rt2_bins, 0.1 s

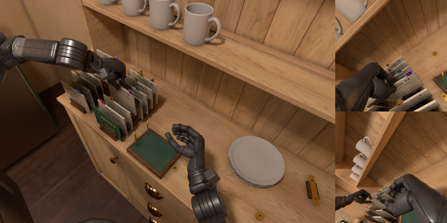R 483 -50 211, -17 99 0, 99 17 1, 19, tips 15 30 124, 21 64 125, 4 64 125, -13 65 121, -28 66 109. L 479 233 201, 9 1 -100, -98 -16 -9, 0, tips 15 -40 124, 16 -54 125, 6 -44 66, -10 -40 59, -21 -40 53. Base. Camera 219 -300 726, 45 47 -76, 75 -66 3

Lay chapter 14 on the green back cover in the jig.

0 128 128 128 128 128 128 206 128 128 128 128 128 128 128 128 128 128 128 128 128 128 128 128 126 145 128 128 128 254 128 128 128 128 128 128 128 128 127 128 128 128 128 128 127 128 128 128
